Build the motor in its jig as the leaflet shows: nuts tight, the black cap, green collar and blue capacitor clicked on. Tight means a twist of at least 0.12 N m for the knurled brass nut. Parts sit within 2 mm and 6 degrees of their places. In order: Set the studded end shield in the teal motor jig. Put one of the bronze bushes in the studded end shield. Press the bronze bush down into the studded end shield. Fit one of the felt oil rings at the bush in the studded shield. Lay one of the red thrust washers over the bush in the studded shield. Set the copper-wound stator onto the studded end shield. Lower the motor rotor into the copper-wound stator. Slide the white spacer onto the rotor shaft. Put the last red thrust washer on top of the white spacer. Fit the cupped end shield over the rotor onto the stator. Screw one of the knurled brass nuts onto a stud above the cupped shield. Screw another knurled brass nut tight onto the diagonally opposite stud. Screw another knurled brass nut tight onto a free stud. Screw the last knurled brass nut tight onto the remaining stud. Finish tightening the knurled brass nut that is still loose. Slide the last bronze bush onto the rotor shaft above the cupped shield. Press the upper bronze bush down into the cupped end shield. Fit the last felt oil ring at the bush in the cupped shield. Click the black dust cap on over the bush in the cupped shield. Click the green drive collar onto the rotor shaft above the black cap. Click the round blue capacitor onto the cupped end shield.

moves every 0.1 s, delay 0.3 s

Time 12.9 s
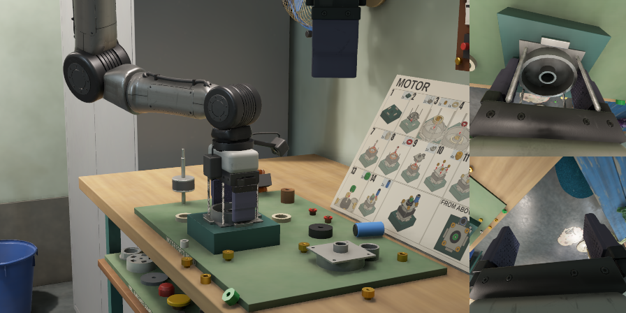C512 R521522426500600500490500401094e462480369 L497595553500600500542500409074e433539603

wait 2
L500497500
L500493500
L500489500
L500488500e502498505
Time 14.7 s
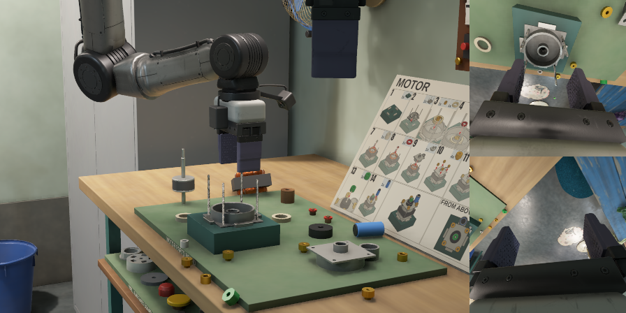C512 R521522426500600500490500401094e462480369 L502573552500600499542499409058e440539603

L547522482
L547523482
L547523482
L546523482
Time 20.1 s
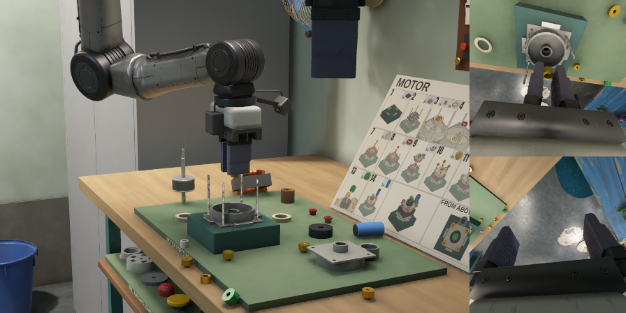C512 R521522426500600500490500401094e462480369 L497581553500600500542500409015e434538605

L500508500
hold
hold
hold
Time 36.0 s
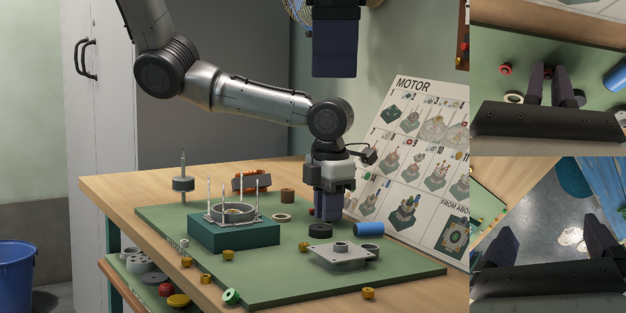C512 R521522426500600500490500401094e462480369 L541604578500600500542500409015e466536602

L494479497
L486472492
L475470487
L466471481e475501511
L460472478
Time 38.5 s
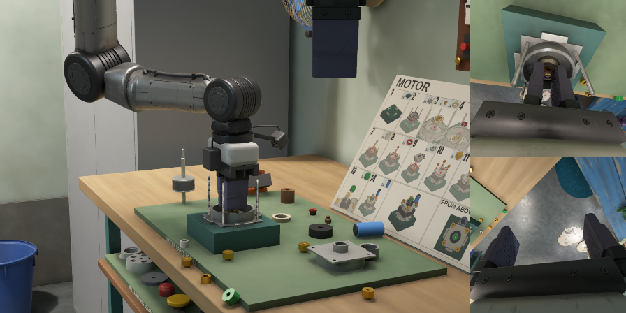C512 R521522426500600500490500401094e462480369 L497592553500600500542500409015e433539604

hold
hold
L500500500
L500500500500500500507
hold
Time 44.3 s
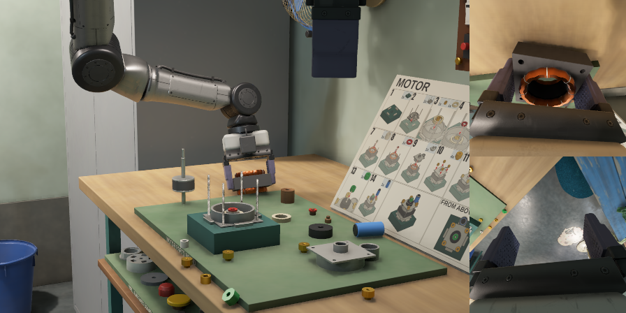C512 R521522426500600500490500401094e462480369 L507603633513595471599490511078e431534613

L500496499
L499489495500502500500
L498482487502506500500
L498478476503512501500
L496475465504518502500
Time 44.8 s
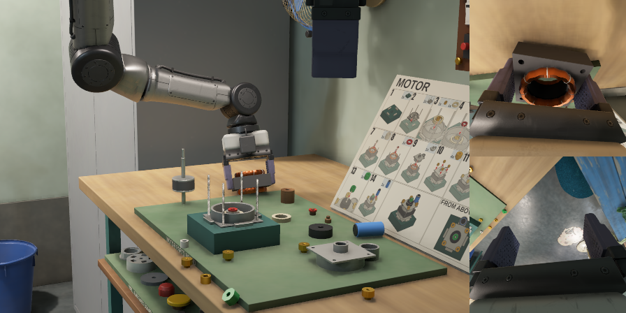C512 R521522426500600500490500401094e462480369 L507603632513595471599490511078e431534613

L495474458505521501500
L494474455506523500500
L494475454505523500500
L495475454505523500500
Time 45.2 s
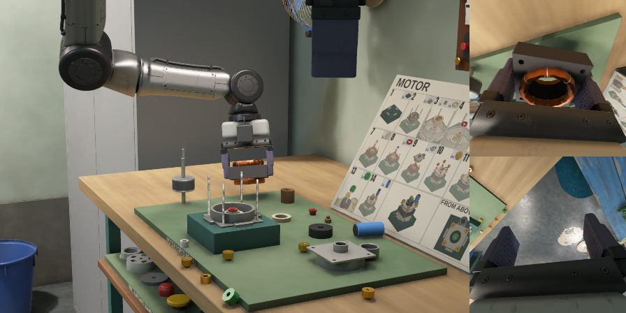C512 R521522426500600500490500401094e462480369 L505594620506597474599492490078e426533613

L495475455506524500500
L495475454506524499500
L495475454505523499500
L495475454505523498500
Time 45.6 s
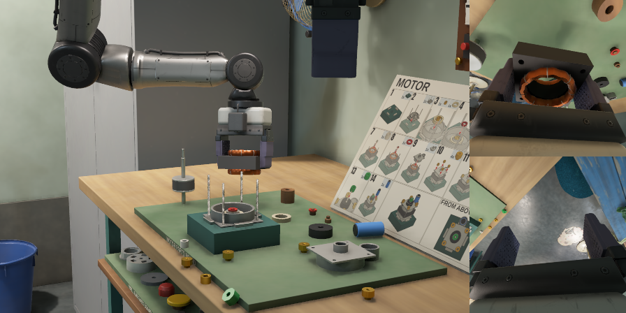C512 R521522426500600500490500401094e462480369 L502584598497599484588495453078e422532614

L496475454505523497500
L497475454505523497500
L497475454505523497500
L496480455504520497500
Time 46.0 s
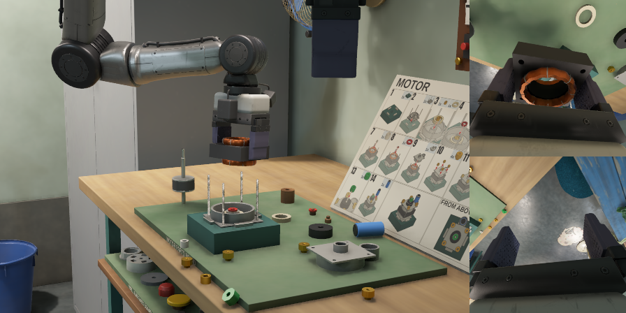C512 R521522426500600500490500401094e462480369 L500575581496600492570497429078e425533614

L496491457502514498500
L497504465501507499500
L498516477500503499500
L499520489
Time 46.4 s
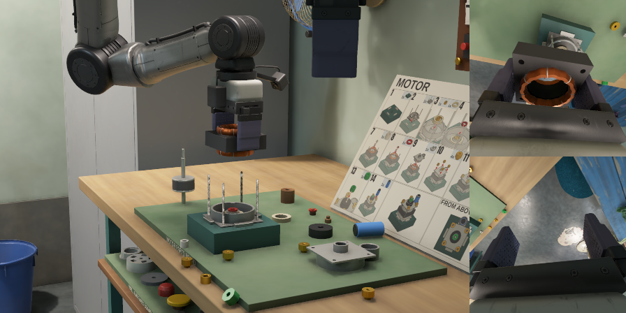C512 R521522426500600500490500401094e462480369 L498567560499600500544500410078e435537609

L499517497
L500510500e500499502
hold
hold
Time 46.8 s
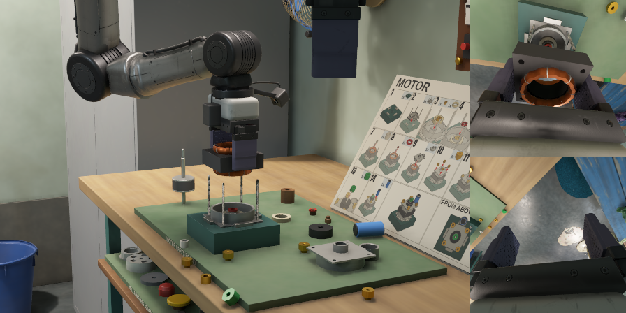C512 R521522426500600500490500401094e462480369 L497575553500600500541500409078e434539604

hold
hold
hold
hold
L501497501
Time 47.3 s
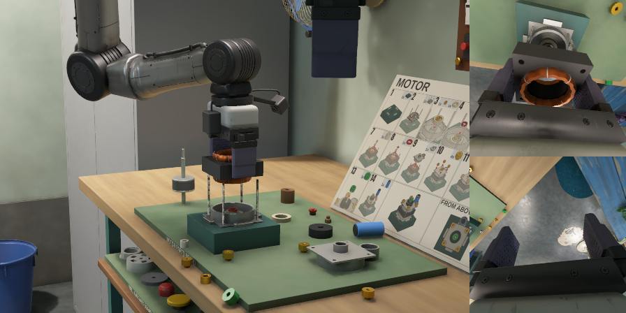C512 R521522426500600500490500401094e462480369 L497576553500600500542500409078e434538605

hold
hold
L501498500
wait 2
L500499500
L500502500
L500503500
L501503500
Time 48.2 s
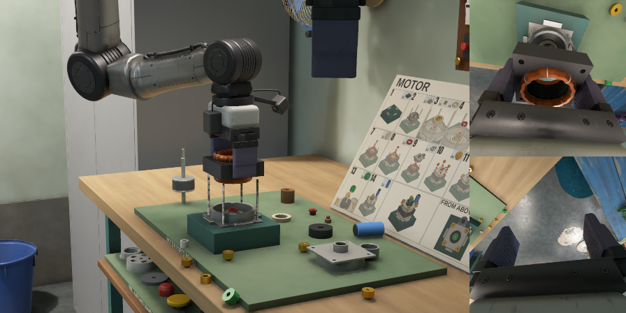C512 R521522426500600500490500401094e462480369 L497576553500600500542500409078e434538605

L501502500
L500501501
L500499500
hold
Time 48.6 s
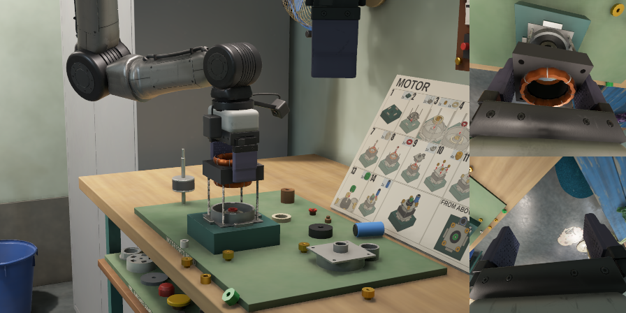C512 R521522426500600500490500401094e462480369 L497578553500600500542500409078e434538605

hold
hold
L500504501
L500511501
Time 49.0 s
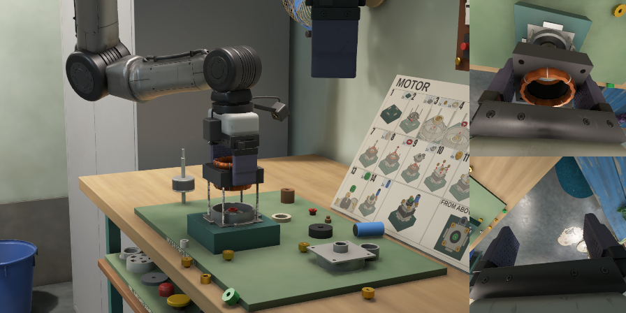C512 R521522426500600500490500401094e462480369 L497579553500600500542500409078e434538605

L500514500
L500514500
L500513500
L500512500
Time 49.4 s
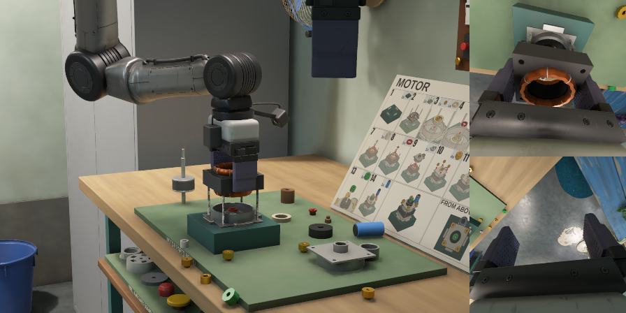C512 R521522426500600500490500401094e462480369 L497583554500600500542500409078e434538605

L500509500
L501505500
L501502500
L501500500
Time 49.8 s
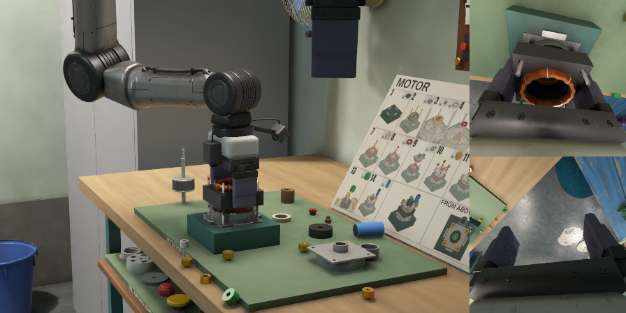C512 R521522426500600500490500401094e462480369 L497590553500600500542500409078e433539604

hold
hold
L500501500500500500510
hold
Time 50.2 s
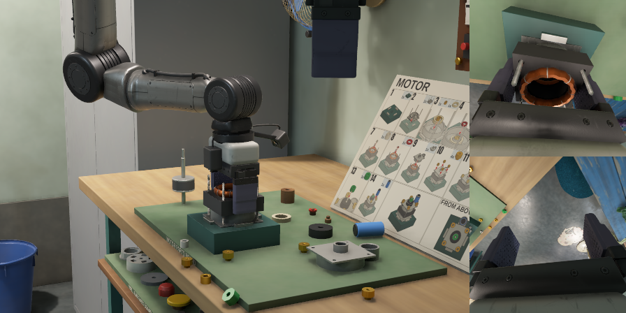C512 R521522426500600500490500401094e462480369 L497591553500600500542500409078e433539603

hold
hold
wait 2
L500495501
L500488501
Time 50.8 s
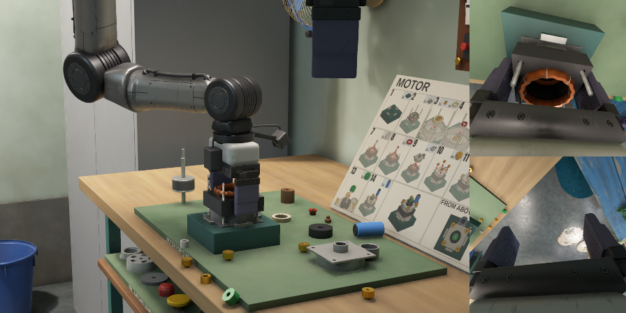C512 R521522426500600500490500401094e462480369 L498592553500600500542500409088e433539603

L500481500
L500477499
L500480500
L500490500
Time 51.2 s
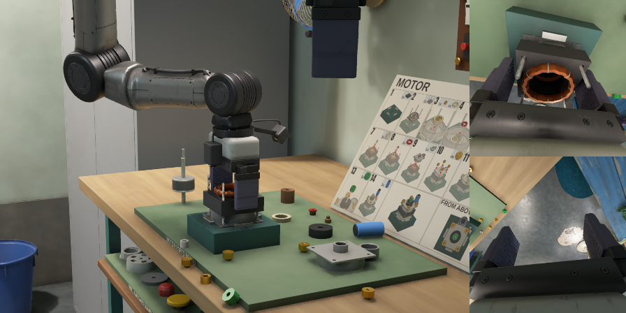C512 R521522426500600500490500401094e462480369 L498587554500600500542500409088e433539604

hold
hold
L500500500
L500494501500500500460
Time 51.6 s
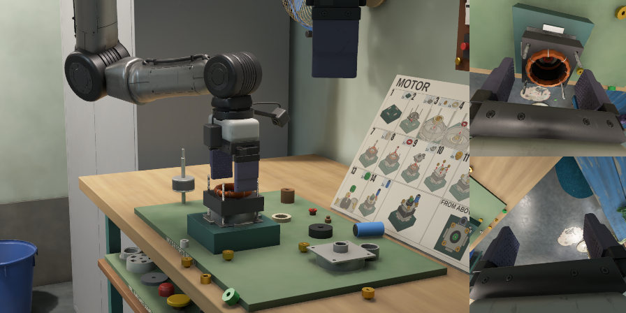C512 R521522426500600500490500401094e462480369 L497582554500600500542500409088e433538604

L499483503500500500460
L495477512500501500460
L489477526500502500500
L483484538500504500460
L480493545500504500460e479472544
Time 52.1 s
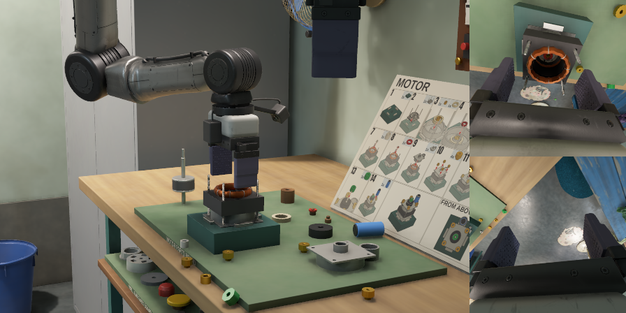C512 R521522426500600500490500401094e462480369 L497579554500600500542500409088e434538605

L479499548500504500462
L478501549500504501500
L478501548500505501500
L479501548500505500500
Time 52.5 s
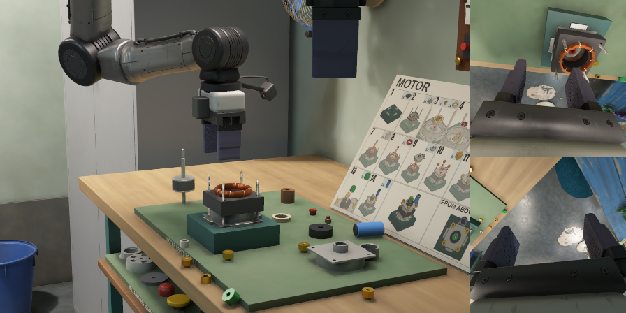C512 R521522426500600500490500401094e462480369 L491572568501600500537500407053e427530619

L479500548500504500500
L480500545501503500500
L483501540501503500500
L485502534500503500500
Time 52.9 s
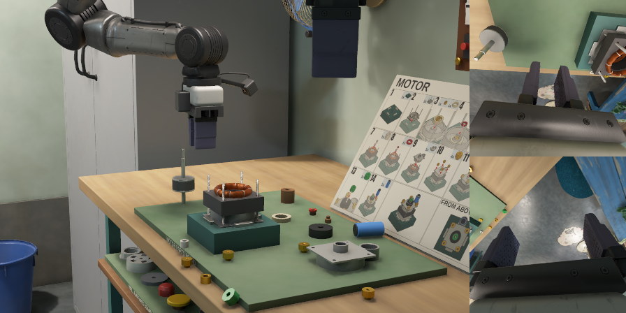C512 R521522426500600500490500401094e462480369 L482572589500600500531500405024e417513636

L489504525500502500500
L493508516
L497509507
hold
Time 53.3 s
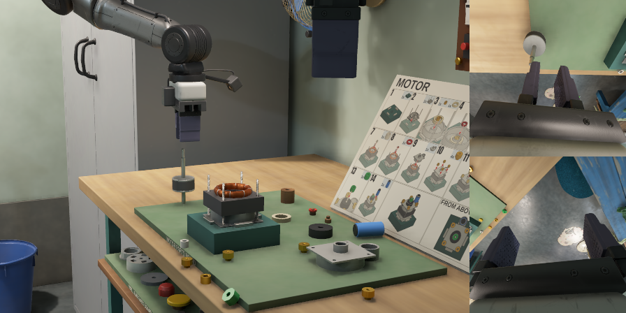C512 R521522426500600500490500401094e462480369 L474573607500600500526500403024e409494646

L499502500
L500500500500501500500
L500500500
hold
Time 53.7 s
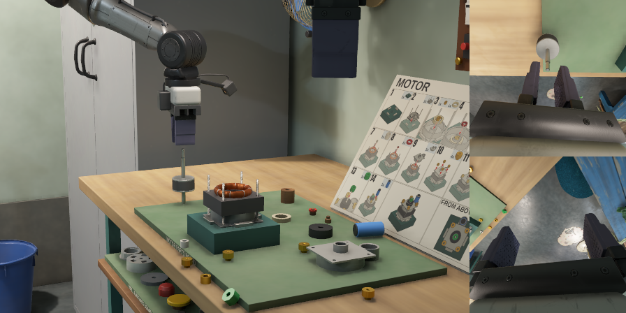C512 R521522426500600500490500401094e462480369 L473575610500600500526500403024e408494646

L500506500
L500516500
L500523499
L500527499
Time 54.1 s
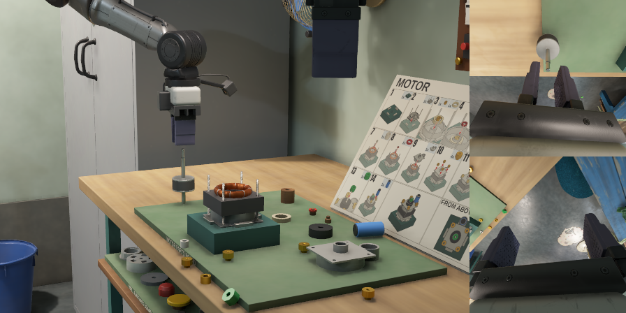C512 R521522426500600500490500401094e462480369 L473576610500600500525500403024e408494646

L500524500
L500518500
L500511500
hold
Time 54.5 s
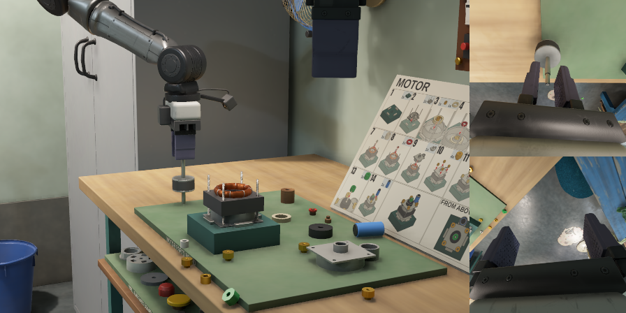C512 R521522426500600500490500401094e462480369 L473584610500600500525500403024e409499643

hold
hold
hold
hold
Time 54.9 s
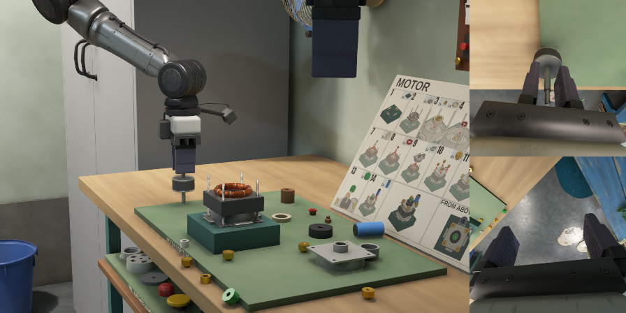C512 R521522426500600500490500401094e462480369 L473590610500600500525500403024e409503641

L500500500500500500476
hold
hold
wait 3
L500499500
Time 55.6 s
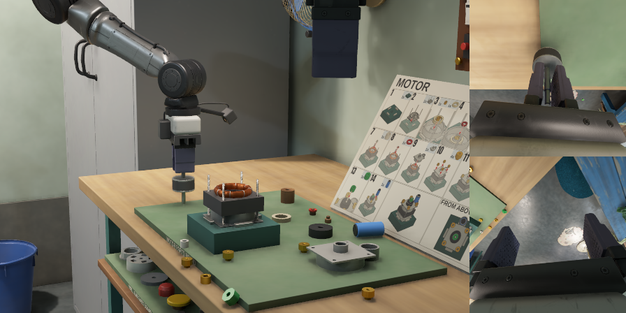C512 R521522426500600500490500401094e462480369 L473589610500600500525500403010e409503641

L500491500
L501481499
L504472493
L508467484
